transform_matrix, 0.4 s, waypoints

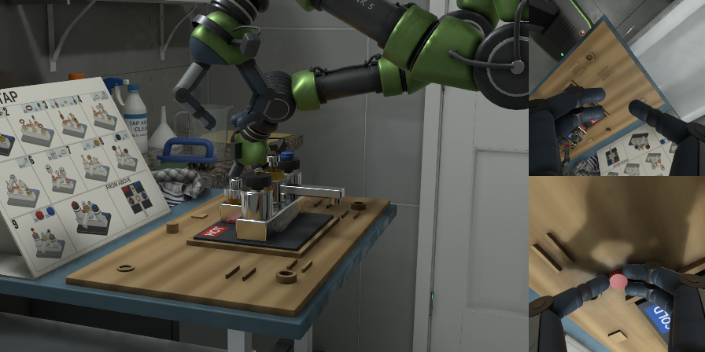R 578 -154 14, 0 1 -100, -88 47 0, 15, tips 0 -17 130, 12 15 131, -12 16 131. L 449 267 234, 0 0 -100, 71 71 0, 26, tips 0 22 129, 12 -21 131, -12 -21 130. Base. Camera 52 1174 379, 34 -92 -21, -94 -35 0
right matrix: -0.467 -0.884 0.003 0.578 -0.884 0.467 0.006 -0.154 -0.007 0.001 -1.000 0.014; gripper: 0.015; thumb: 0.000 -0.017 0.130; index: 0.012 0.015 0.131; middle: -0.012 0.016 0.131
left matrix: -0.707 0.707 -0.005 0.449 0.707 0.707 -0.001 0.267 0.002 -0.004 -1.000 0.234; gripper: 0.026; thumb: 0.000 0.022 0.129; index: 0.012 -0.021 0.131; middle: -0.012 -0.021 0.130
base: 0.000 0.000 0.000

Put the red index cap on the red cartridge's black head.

right matrix: -0.467 -0.884 0.002 0.576 -0.884 0.467 0.007 -0.149 -0.007 0.001 -1.000 0.041; gripper: 0.000; thumb: 0.000 -0.013 0.127; index: 0.012 0.013 0.129; middle: -0.012 0.012 0.129
left matrix: -0.707 0.707 -0.005 0.448 0.707 0.707 -0.001 0.267 0.002 -0.004 -1.000 0.234; middle: -0.012 -0.021 0.131
